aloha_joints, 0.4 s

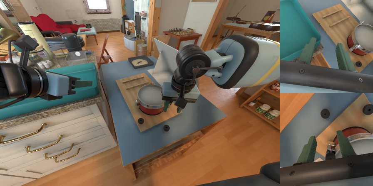R joints 138 44 -97 120 -78 87 -91, 437 -175 135, 0 0 -100, 25 97 0, 44. L joints 151 59 -103 135 -119 55 65, 517 158 250, 73 -36 -58, -44 -90 0, 43. Torso joints 331. Base. Head -8 44. Camera 220 -11 455, 72 -9 -69, -13 -99 0
[2.635, 1.023, -1.805, 2.355, -2.076, 0.967, 1.127, 0.39, 2.408, 0.776, -1.701, 2.092, -1.368, 1.527, -1.589, 0.40, 0.331, 0.000, 0.000, 0.000, -0.132, 0.764]

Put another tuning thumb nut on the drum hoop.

[2.637, 1.023, -1.804, 2.355, -2.074, 0.967, 1.127, 0.39, 2.370, 0.780, -1.668, 2.130, -1.390, 1.540, -2.440, 0.40, 0.330, 0.000, 0.000, 0.000, -0.132, 0.764]
